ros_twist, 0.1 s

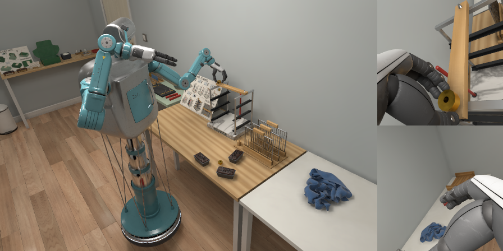R 419 -196 1549, 35 80 -49, 92 -39 1, 96, tips 15 -12 123, 21 106 124, 4 106 125. L 377 614 1126, 1 0 -100, -99 -14 -1, 32, tips 15 -23 124, 24 -70 125, 6 -70 125. Base. Camera 952 -1103 1871, -38 76 -52, 91 40 -8

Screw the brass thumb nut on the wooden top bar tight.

right_twist: {linear: {x: 0.000, y: 0.000, z: 0.000}, angular: {x: 0.00, y: 0.00, z: 0.00}}
right_gripper: {position: 0.096}
right_thumb: {thumb_x: 0.000, thumb_y: 0.000, thumb_z: 0.000}
right_index: {index_x: 0.000, index_y: 0.000, index_z: 0.000}
right_middle: {middle_x: 0.000, middle_y: 0.000, middle_z: 0.000}
left_twist: {linear: {x: 0.002, y: -0.005, z: 0.008}, angular: {x: -0.02, y: 0.00, z: 1.93}}
left_gripper: {position: 0.032}
left_thumb: {thumb_x: 0.000, thumb_y: 0.000, thumb_z: 0.000}
left_index: {index_x: 0.000, index_y: 0.000, index_z: 0.000}
left_middle: {middle_x: 0.000, middle_y: 0.000, middle_z: 0.000}
cmd_vel: {linear: {x: 0.000, y: 0.000}, angular: {z: 0.00}}
